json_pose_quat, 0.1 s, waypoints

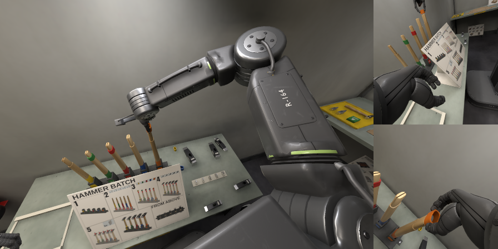R 531 -41 394, 2 -2 -100, 100 -3 2, 28, tips 12 16 105, 19 54 105, 5 58 106, -8 36 47, -18 35 43. L 341 443 236, -34 -18 -92, -57 82 4, 23, tips 13 -21 105, 20 -58 105, 5 -57 105, -8 -34 55, -18 -33 49. Base. Head -25 44. Camera 127 -33 762, 65 -31 -70, -43 -90 0
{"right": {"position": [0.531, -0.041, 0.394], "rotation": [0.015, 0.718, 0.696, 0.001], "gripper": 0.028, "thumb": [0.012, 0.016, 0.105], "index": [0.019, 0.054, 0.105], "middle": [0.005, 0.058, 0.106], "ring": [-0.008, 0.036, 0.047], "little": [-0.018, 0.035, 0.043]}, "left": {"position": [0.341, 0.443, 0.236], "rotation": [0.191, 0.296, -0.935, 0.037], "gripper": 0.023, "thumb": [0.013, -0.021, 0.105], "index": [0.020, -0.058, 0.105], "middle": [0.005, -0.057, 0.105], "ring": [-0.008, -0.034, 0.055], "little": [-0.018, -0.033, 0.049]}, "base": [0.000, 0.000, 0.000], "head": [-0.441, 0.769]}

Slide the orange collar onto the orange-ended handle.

{"right": {"position": [0.531, -0.040, 0.384], "rotation": [0.012, 0.720, 0.694, 0.001], "gripper": 0.013, "thumb": [0.012, 0.030, 0.102], "index": [0.019, 0.050, 0.104], "middle": [0.005, 0.048, 0.102], "ring": [-0.008, 0.036, 0.046]}, "left": {"rotation": [0.191, 0.295, -0.935, 0.039], "gripper": 0.024, "thumb": [0.013, -0.022, 0.105], "little": [-0.018, -0.034, 0.048]}, "base": [0.000, -0.001, 0.001], "head": [-0.437, 0.770]}
